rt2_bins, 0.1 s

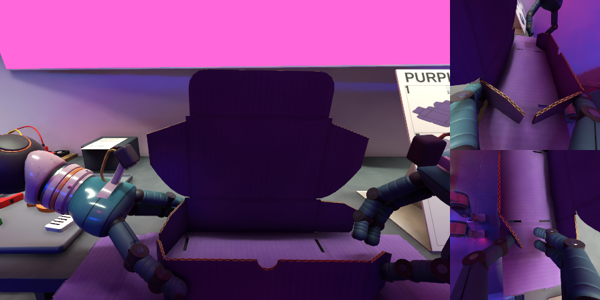R 420 -189 52, 20 49 -85, 97 -1 22, 30, tips 0 -25 146, 12 22 147, -12 22 146. L 451 51 41, -1 -89 -46, -100 -3 7, 126, tips 0 81 141, 12 -63 149, -12 -66 147. Base. Head 0 17. Camera 200 0 245, 96 0 -30, 0 -100 0

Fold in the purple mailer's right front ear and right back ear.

0 132 135 128 122 127 126 198 128 128 128 128 128 128 128 128 128 128 128 128 128 128 128 24 128 128 128 128 128 128 128 128 128 128 128 128 128 128
